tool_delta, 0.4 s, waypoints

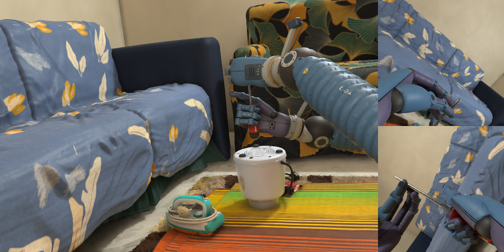R 111 158 969, -60 -40 -69, -75 -2 66, 0, tips 60 116 87, 22 41 70, 6 40 64, -11 39 68. L 138 66 1019, 11 8 99, 99 5 -11, 0, tips 14 -35 144, 23 -50 143, 6 -49 142, -10 -43 137. Camera 638, -2 19 98, 99 12 0

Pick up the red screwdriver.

R500504503500500500500t501500500i500500496m499501497r500500496 L500500500500500500500t501481497i497511495m500503499r500500500
